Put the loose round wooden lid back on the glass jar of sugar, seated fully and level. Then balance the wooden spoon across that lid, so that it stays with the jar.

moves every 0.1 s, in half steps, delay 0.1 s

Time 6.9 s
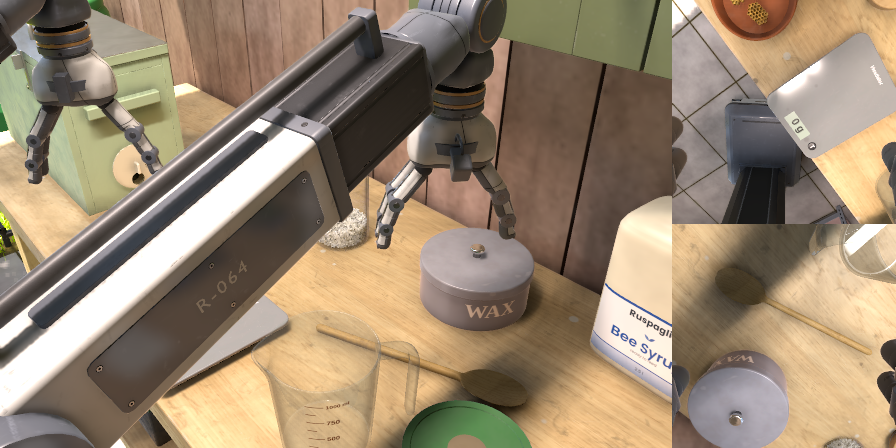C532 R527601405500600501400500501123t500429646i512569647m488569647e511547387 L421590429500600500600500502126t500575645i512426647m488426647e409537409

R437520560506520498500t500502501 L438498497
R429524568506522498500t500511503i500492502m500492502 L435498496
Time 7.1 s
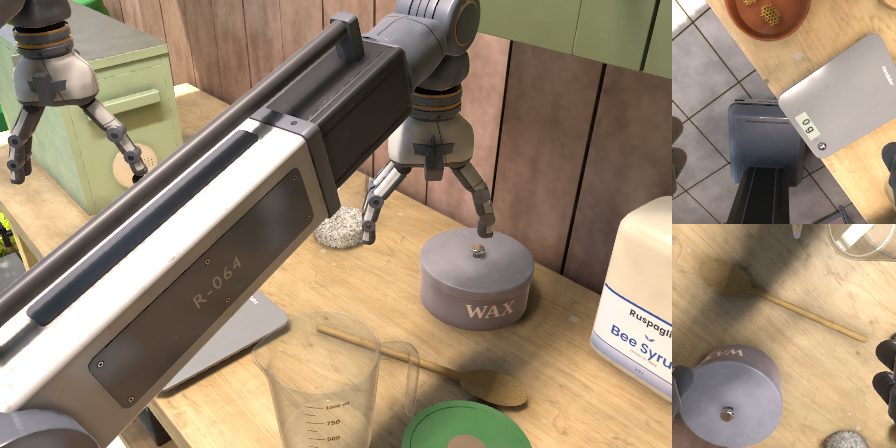C532 R521603412501600502400501508120t500431646i512568647m488568647e505549392 L414590429500600500600500502126t500575645i512426647m488426647e403537408

R427524570506524498500t500502500i500498500m500498500 L436498495
R426524571508524497500t500509502i500492502m500492502 L444498495
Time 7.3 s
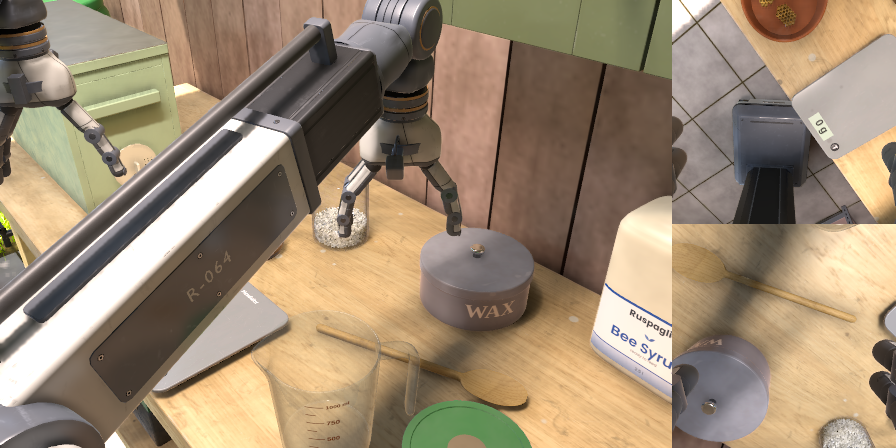C532 R515605418502600503401501515112t500436648i512565648m488565648e502550394 L409590429500600500600500502126t500575645i512426647m488426647e400537408

R426526571508524497500t500498499i500501499m500501499 L456498495
R426526571508524497500t500496498i500504499m500504499 L476498498
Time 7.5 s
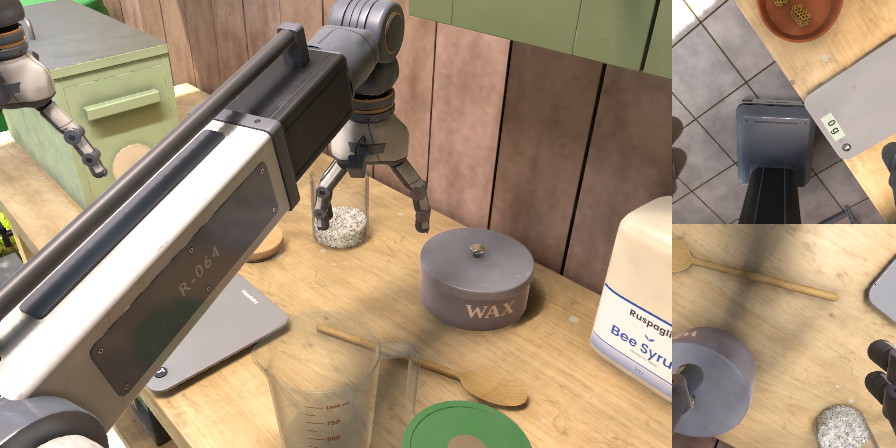C532 R505609427504600506403502526107t500438648i512562648m488562648e491554402 L403590429500600500600500502126t500575645i512426647m488426647e394538407

R427524570506524498500
R427524570506524498500i500503499m500503499 L499496498
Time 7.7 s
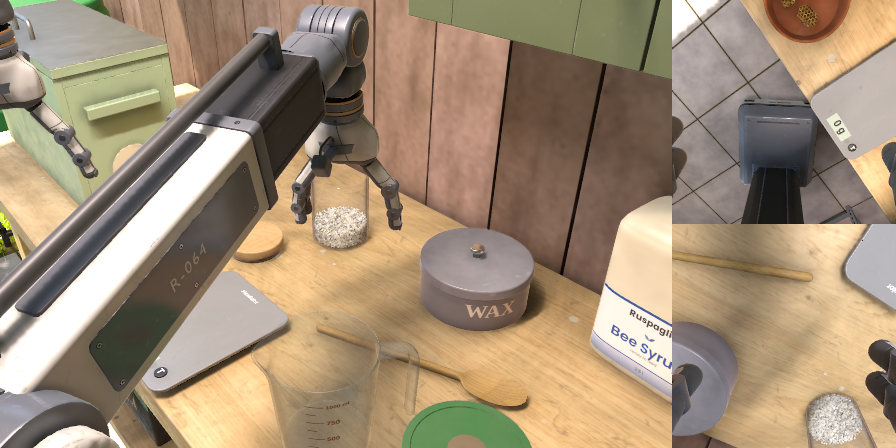C532 R498612435506600507406503534116t500433646i512566647m488566647e484556408 L402590429500600499600500502126t500575645i512426647m488426647e393538407

R426524571509524498500
R426526571509524498500t500499500
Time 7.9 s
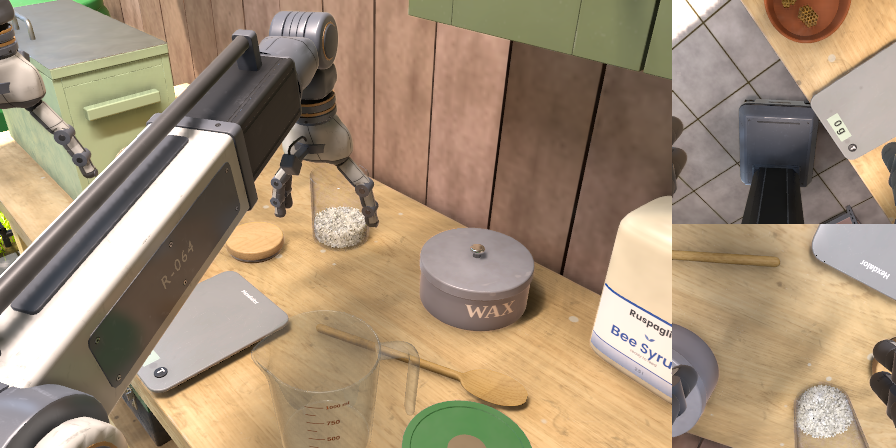C532 R490615443507599509410503543117t500433645i512567647m488567647e477559414 L402590429500600499600500502126t500575645i512426647m488426647e393538407

R427526570506524498500
R428526571506524498500
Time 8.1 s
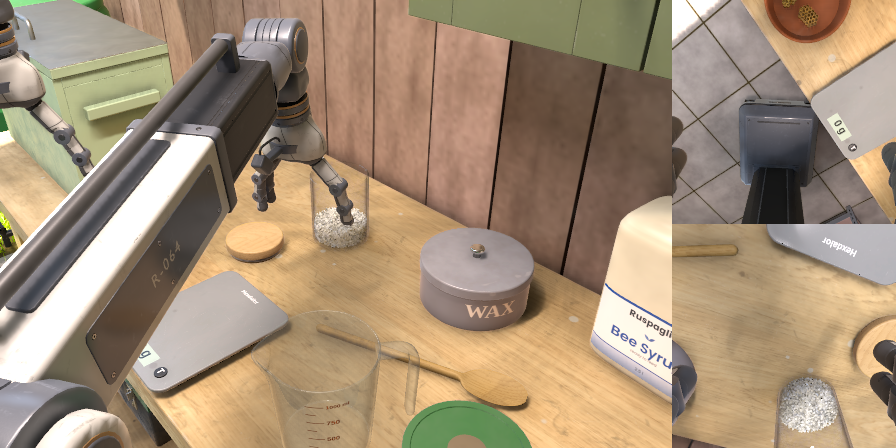C532 R482618451509599510414503551118t500432645i512567647m488567647e470561421 L402590429500600499600500502126t500575645i512426647m488426647e393538407

R428528571508524497500
R430532570508524497500
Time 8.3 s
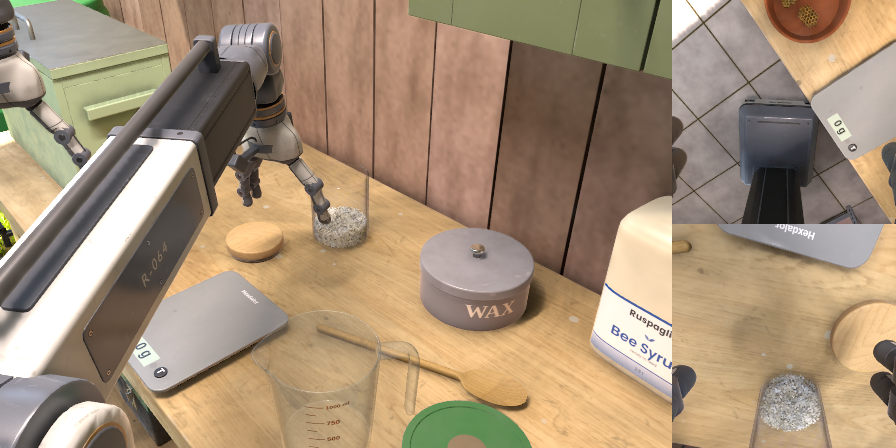C532 R475621459512599512419503559118t500432646i512567647m488567647e463564427 L402590429500600499600500502126t500575645i512426647m488426647e393538407

R433538568507524500500
R444546565507522500500
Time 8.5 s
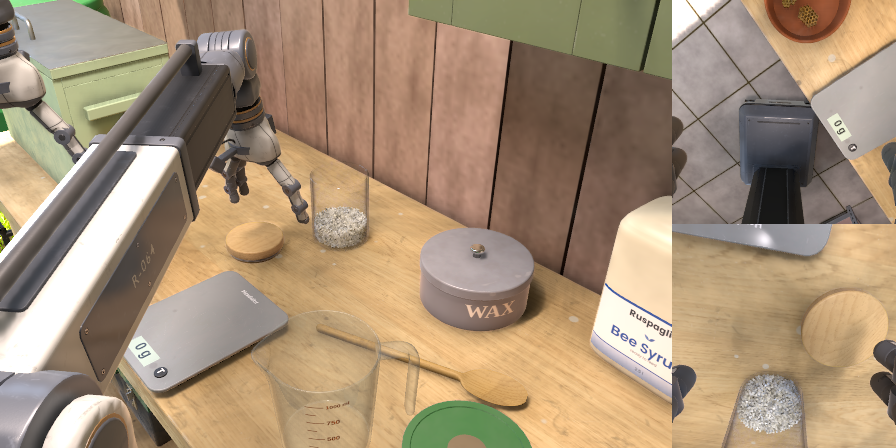C532 R469624464513598512423502564118t500432646i512567647m488567647e460566431 L402590429500600499600500502126t500575645i512426647m488426647e393538407

R456554558506520498500
R476550541506516498500
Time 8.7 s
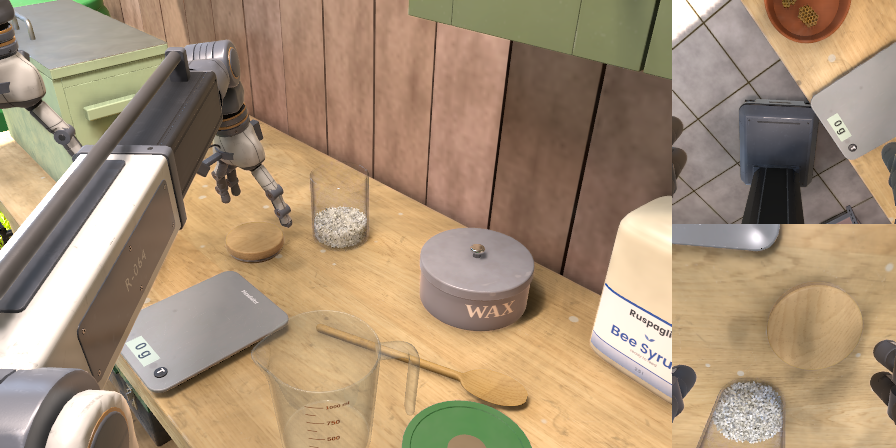C532 R463632473515598513430501571118t500432646i512567647m488567647e452573440 L402590429500600499600500502126t500575645i512426647m488426647e393538407

R490536523504512499500
R498518507
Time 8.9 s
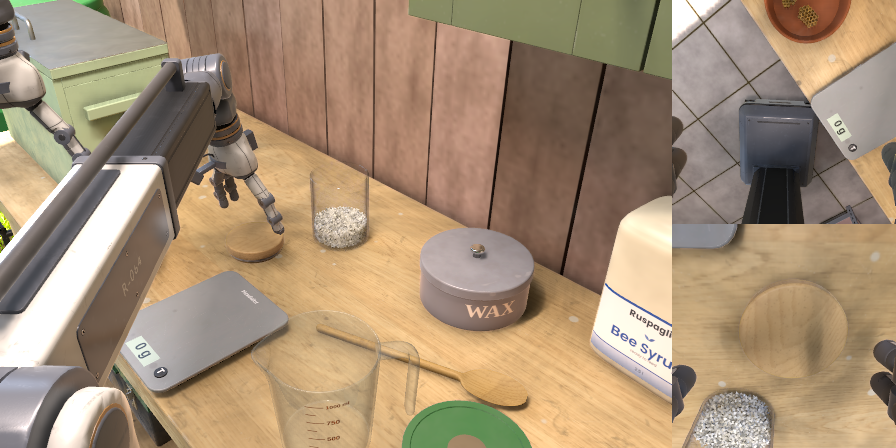C532 R462635476516598514433501574118t500432646i512567647m488567647e451575442 L402590429500600499600500502126t500575645i512426647m488426647e393538407

R500504500
hold
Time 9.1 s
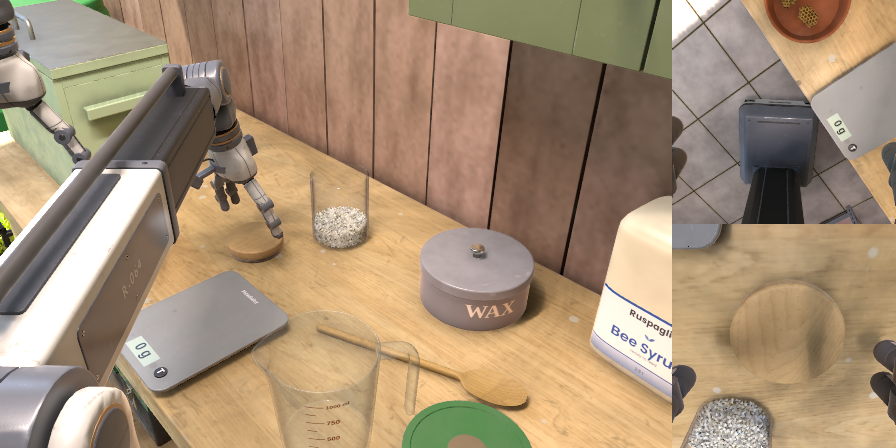C532 R462637476516598514434500575118t500432646i512567647m488567647e450578443 L402590429500600499600500502126t500575645i512426647m488426647e393538407

hold
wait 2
R500494497 L499496496
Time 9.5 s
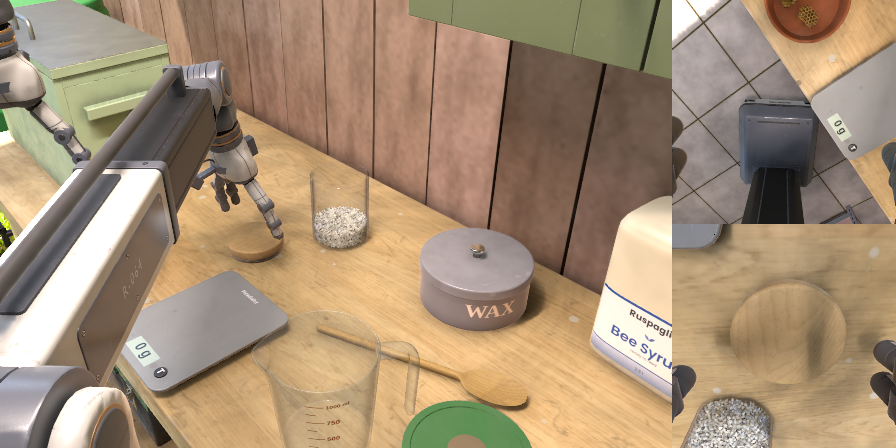C532 R462637476516598514434500575118t500432646i512567647m488567647e450578443 L402590429500600499600500502126t500575645i512426647m488426647e393538407

R500492497
hold
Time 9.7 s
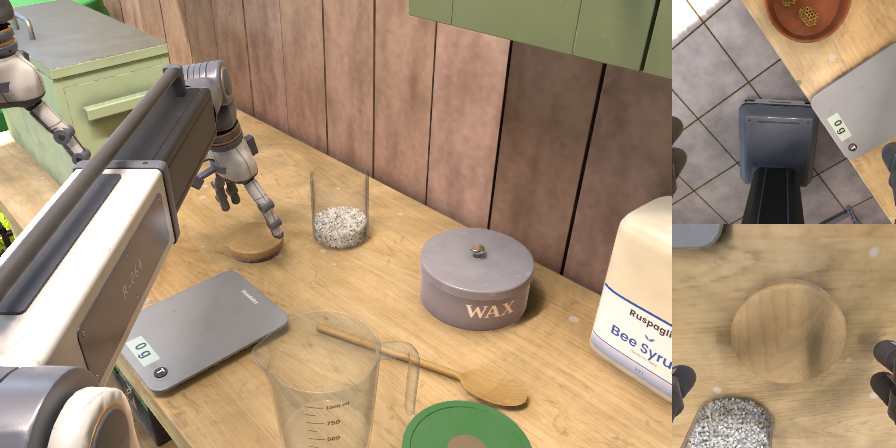C532 R462637476516598514434500575118t500432646i512567647m488567647e450577443 L402590429500600499600500502126t500575645i512426647m488426647e393537407

hold
hold
R497514500502500499500
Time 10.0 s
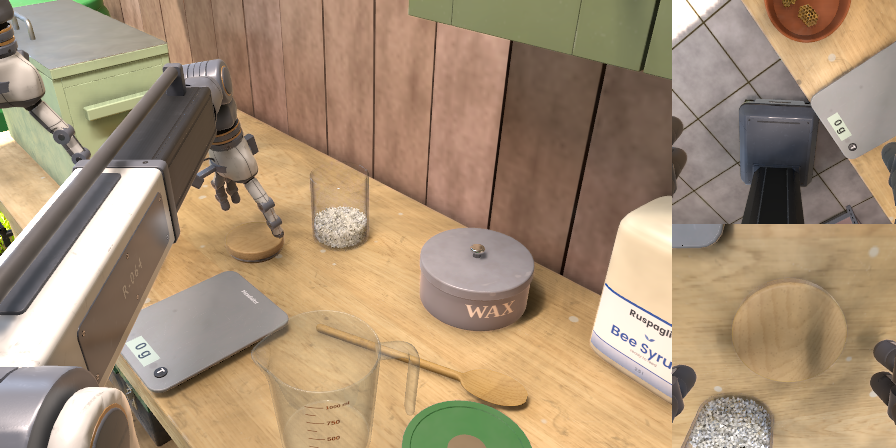C532 R462637476516598514434500575118t500432646i512567647m488567647e450577443 L402590429500600499600500502126t500575645i512426647m488426647e393537407

R496530501
R494538502
